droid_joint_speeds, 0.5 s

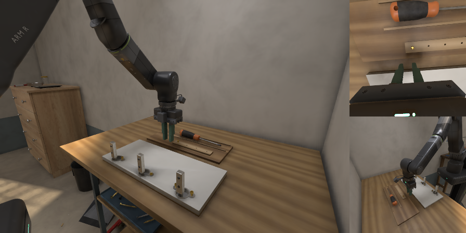R joints -23 53 74 0 53 9, 610 162 852, -1 0 -100, 23 -97 0, 22. Torso joints 455. Base. Camera 248 -323 1120, 61 74 -28, 77 -64 -1

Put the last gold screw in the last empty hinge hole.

[0.07, 0.17, -0.33, 0.00, 0.16, -0.07, 0.80, 0.000, 0.000, 0.000, 0.000]
